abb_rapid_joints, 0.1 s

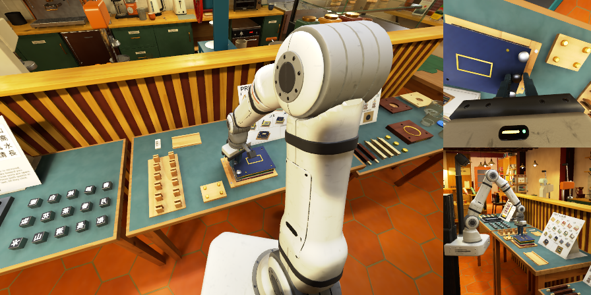R joints -24 21 124 0 35 -21, 444 174 64, 0 0 -100, -71 70 0, 26. Torso joints 466. Base. Head 9 49. Camera 1 162 667, 65 10 -75, 16 -99 0
MoveAbsJ [-24.3,20.9,124.0,0.0,35.2,-21.3], vmax, fine, tool0;
g_MoveTo 26.1;
Set_torso [466.5];
Set_base [0.0,0.0,0.0];
Set_head [9.0,49.0];

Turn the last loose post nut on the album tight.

MoveAbsJ [-24.3,21.0,124.0,-0.1,35.1,-50.7], vmax, fine, tool0;
